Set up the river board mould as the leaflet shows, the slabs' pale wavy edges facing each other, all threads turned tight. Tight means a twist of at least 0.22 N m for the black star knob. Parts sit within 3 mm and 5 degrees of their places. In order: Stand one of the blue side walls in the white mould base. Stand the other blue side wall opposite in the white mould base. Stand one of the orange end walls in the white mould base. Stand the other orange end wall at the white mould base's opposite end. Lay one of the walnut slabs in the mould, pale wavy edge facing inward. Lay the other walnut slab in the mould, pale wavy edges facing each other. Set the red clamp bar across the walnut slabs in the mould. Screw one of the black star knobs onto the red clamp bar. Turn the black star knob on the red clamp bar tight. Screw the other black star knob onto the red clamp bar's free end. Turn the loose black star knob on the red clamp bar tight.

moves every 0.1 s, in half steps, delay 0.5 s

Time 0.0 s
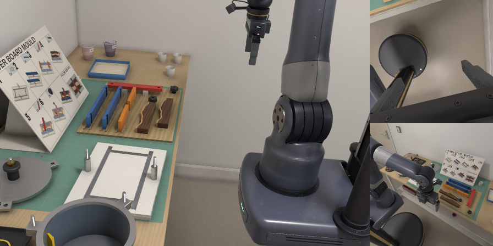C530 R560607547500600500505500600110e573518470

hold
B501496500
B502486499
B504472498
B506460497
R498502506 B507451496
B508444495
B509440495
B509442496
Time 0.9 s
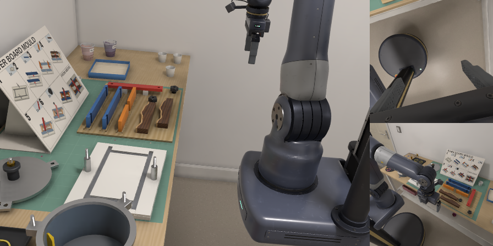C530 R560607552500600500505500600110e572518476

B508446496
B507453496
B506463497
B504476498
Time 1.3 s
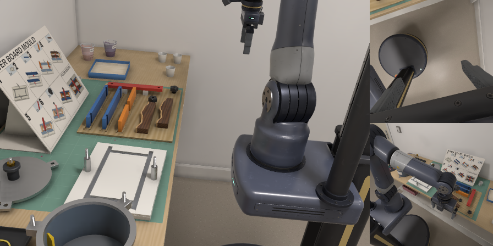C530 R559608577500600500506500600110e570518500

B501489499
hold
hold
hold
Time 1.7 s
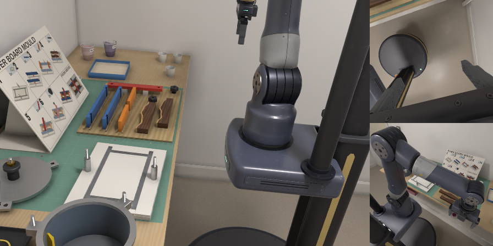C530 R558608599500600500508500600110e568518522

hold
hold
hold
R489502493500504500460
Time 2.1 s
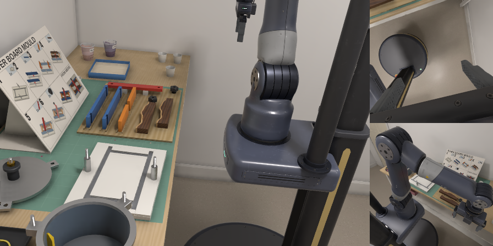C530 R558607601500600500508500600110e568518524

R473508486500510500460
R450516474500520500460
R429522462500528500460
R412526451500534500460
R401530448500538500460
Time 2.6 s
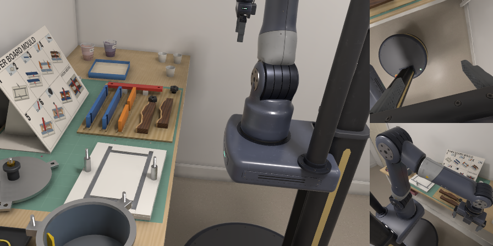C530 R558607601500600500508500600110e568518524

R397532446500540502463
R397532446500540502500
R395534444500542502500
R397534444500542500500
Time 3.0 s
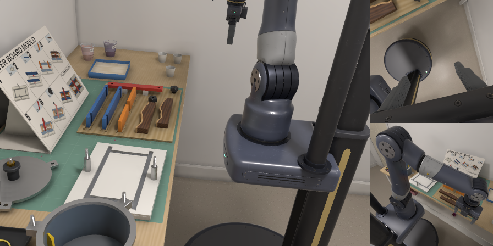C530 R545612595500600500525500597077e565517521

R397532446498540500500
R397532446498540502500
R397534446500542502500
R397532446500542502500
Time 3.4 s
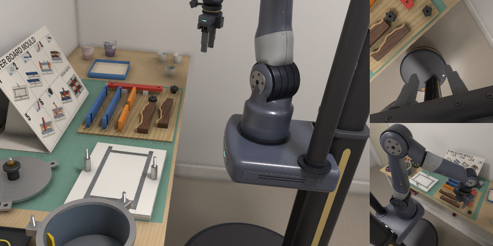C530 R523619583500600500553500585041e559518521

R395532446500540502500
R395534446500540502500
R395534444500542502500
R397532446498542502500
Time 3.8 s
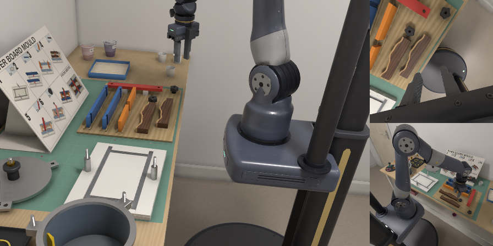C530 R501626571501600500577499564036e548521523

R397532446498540502500
R399532448500540502500
R410530453500536502500
R420526458500532502500
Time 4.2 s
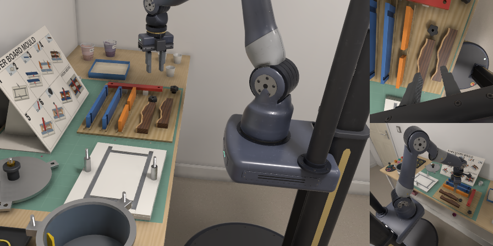C530 R478633559501600500593499538036e533526523

R443518471500522502500
R466510483498514500500
R487502493
R498500498500502502500
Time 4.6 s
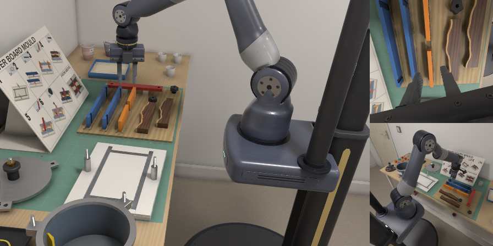C530 R456640547500600500600500508036e518535522

hold
hold
hold
hold
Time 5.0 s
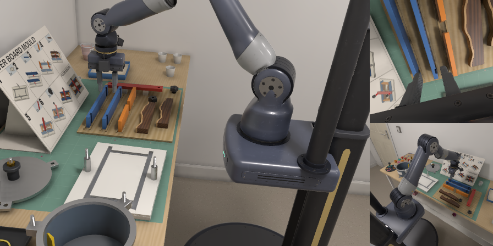C530 R444644541501600500600499493036e512540520

hold
R504498502
hold
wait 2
R502508504
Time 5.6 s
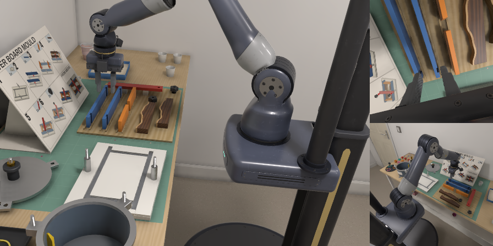C530 R444644541500600500600500492036e512540520

R503520510
R506538522
R508554529
R509562531
R506560530
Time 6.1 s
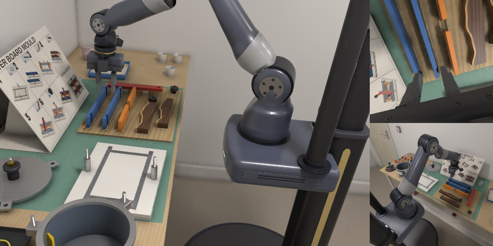C530 R445645542500600500600500492036e512540521

R504554520
R503546510
R502534502
R502524500
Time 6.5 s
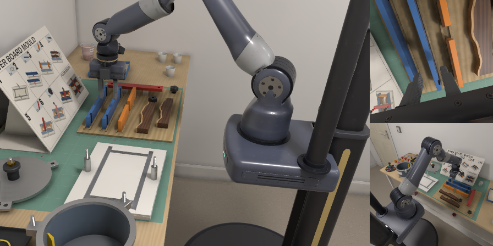C530 R446656548500600500600500492036e508545525

R502512500
R502502500
hold
R502498500500500500464
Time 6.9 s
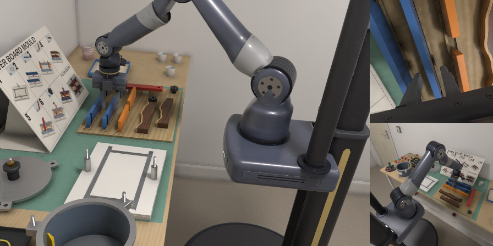C530 R446666550500600500600500492036e504551528

hold
hold
hold
hold
hold
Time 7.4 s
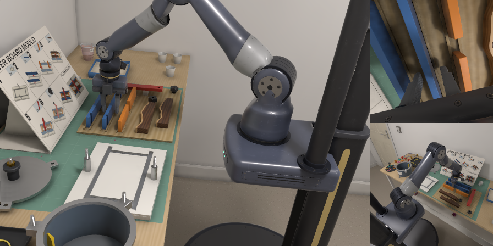C530 R446668550500600500600500492036e503552528

hold
hold
hold
hold
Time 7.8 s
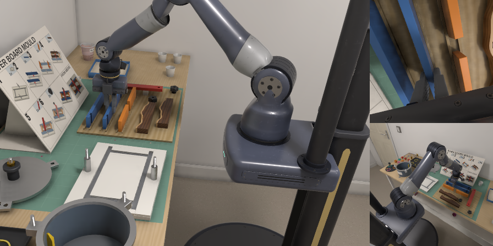C530 R446668550500600500600500492012e503552528

R502484500
R502466500
R502436500
R502410498
R501398490
R500400478
R504428448
R505460415
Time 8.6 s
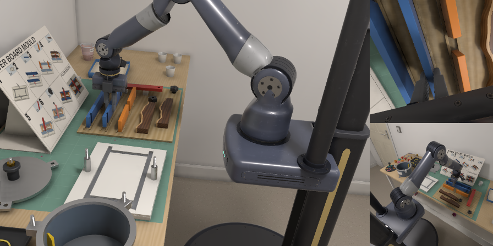C530 R446663550500600500600500492012e506548527

R505484391
R506494379500502500500
R508498375
R508498375
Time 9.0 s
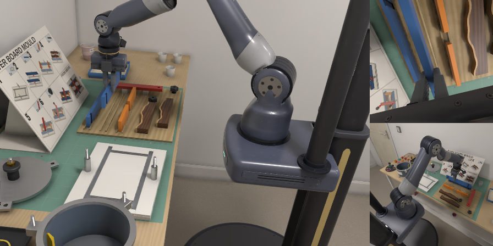C530 R446642547500600500600500492012e514538521

R506498377
R506498377498502500500
R506498377
R506498377
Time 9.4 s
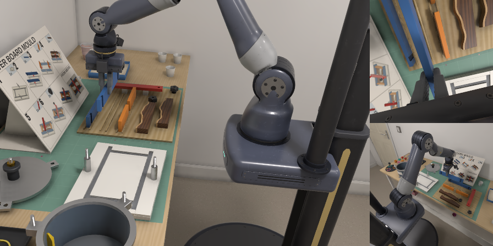C530 R447639522500600501600500492012e517533509

R508498375500502500500
R506498381
R505502393
R506506407
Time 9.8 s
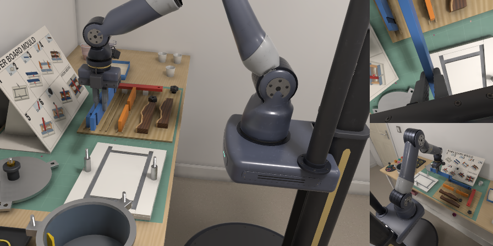C530 R449639495500600500600500491012e517533497

R505512443
R502518476
hold
R502502502
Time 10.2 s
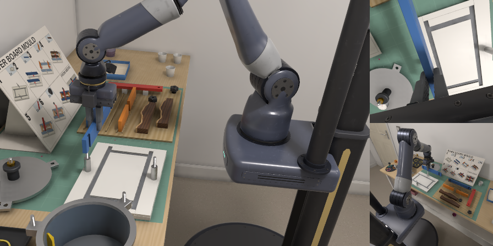C530 R450639467500600501599500490012e517535485

R502498504500500502500
hold
hold
hold
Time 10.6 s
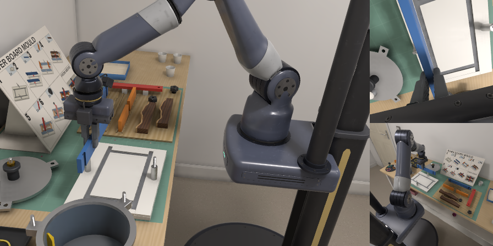C530 R450643456500600500599500490012e515537481

hold
hold
hold
hold
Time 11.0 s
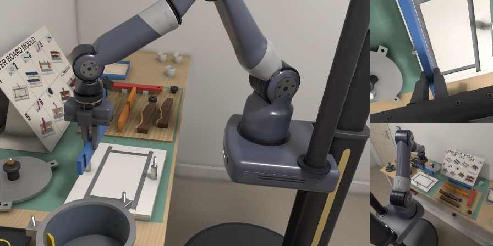C530 R450643456499600500599501490012e516537481

R502506504
R504520504
R506540503
R506556503
R504562504
R502562502
R502544502
R502526502
R502510502
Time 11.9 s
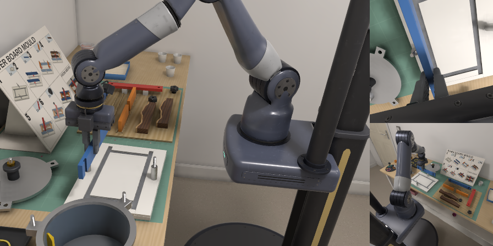C530 R451650457499600500599501490012e512540480

hold
hold
hold
R502502502
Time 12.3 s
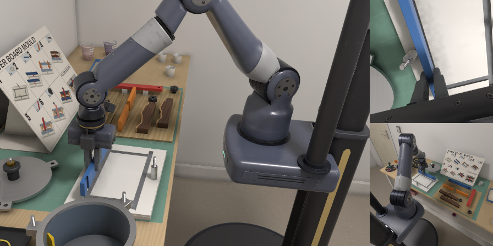C530 R451662457499600500599501490012e508545478

R502506502
R502508502500502498500
R502508500
R502508502500500500500
R502508502
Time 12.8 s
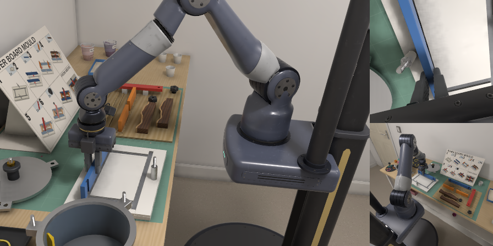C530 R451663457499600500599501490012e508545478

R500508502
R502506500
R502502502
hold
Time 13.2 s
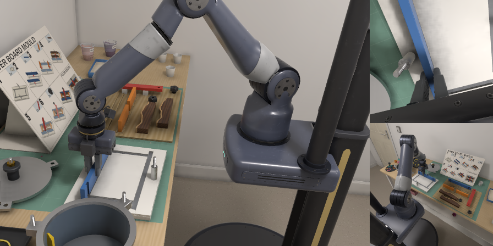C530 R451665457500600500599500489012e506547478

hold
R502500502500500500514
R502498502
hold
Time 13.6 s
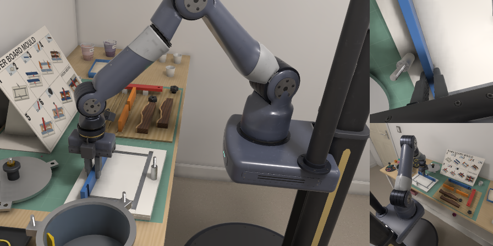C530 R451667457500600500599500489012e506547477

hold
hold
hold
hold
R500482502
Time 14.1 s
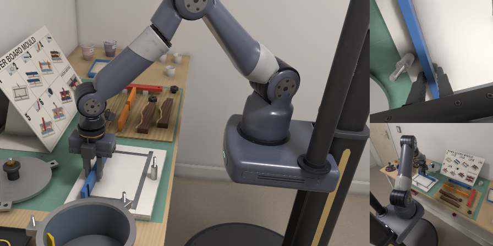C530 R451667457500600500599500489026e506547477

R500464502
R502436502
R502416506
R496416524
R490436549500500500510
R484464580
R479490606500498500500
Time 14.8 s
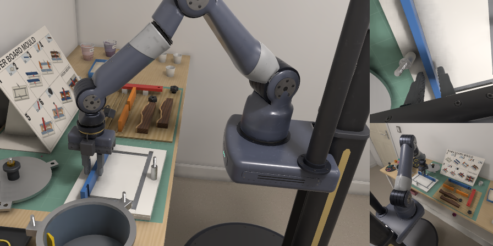C530 R451661457500600500599500489026e509543479

R476502618
R474504623500498500500
R474504623
R476504624
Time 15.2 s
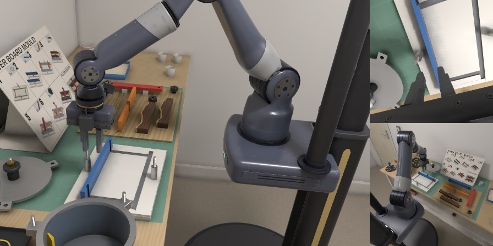C530 R449645464500600500599500489032e514537486

R476502624
R476504620502498500500
R474508621
R476510620500498500500
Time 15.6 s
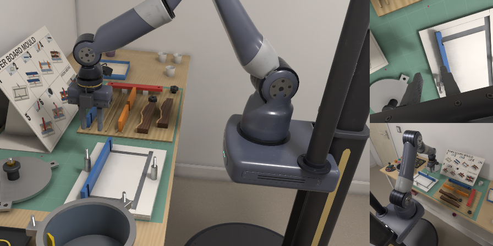C530 R443646490500600500600500491036e511538498

R479514608
R482520594
R487520567
R493514539
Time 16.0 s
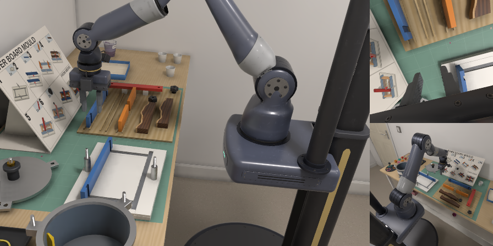C530 R437647517500600500600500492036e506543511

R497506516
hold
hold
hold
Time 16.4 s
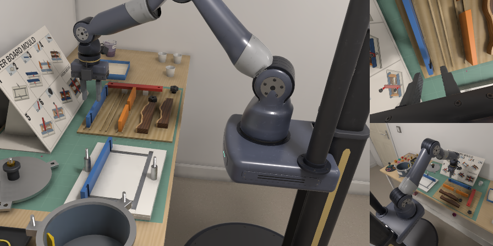C530 R432651540500600499600499492036e502550522

hold
hold
R502498496
hold
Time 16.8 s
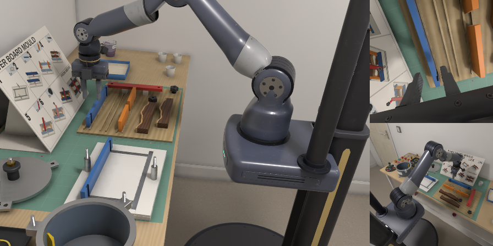C530 R432653543500600500600500492036e501552523

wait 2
R505506508
R505516518
R505532532
R505542540
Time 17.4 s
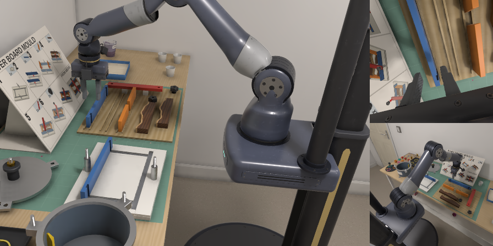C530 R432652543500600500600500492036e501552523

R505546532
R503544516
R502536504
R502526500
